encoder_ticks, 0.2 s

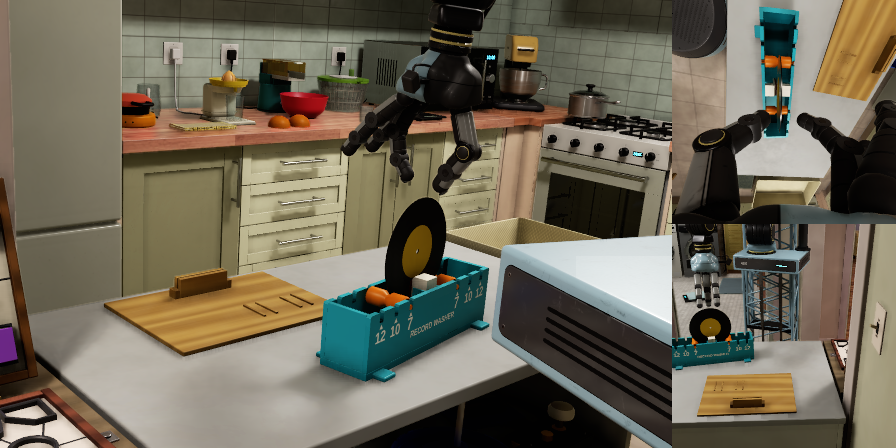R joints -6 27 -10 111 13 37 -40, 696 1 265, 10 6 -99, 87 48 12, 36, tips 0 -31 176, 30 118 162, 0 28 178, -30 118 162. Torso joints 624. Camera -338 605 486, 88 -40 -25, -40 -92 7
1975,2356,1938,3307,2194,2474,1589,36,0,-31,176,30,118,162,0,28,178,-30,118,162,624

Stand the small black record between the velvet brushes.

1967,2320,1930,3286,2176,2531,1607,40,0,-32,176,30,124,157,0,30,178,-30,124,157,624
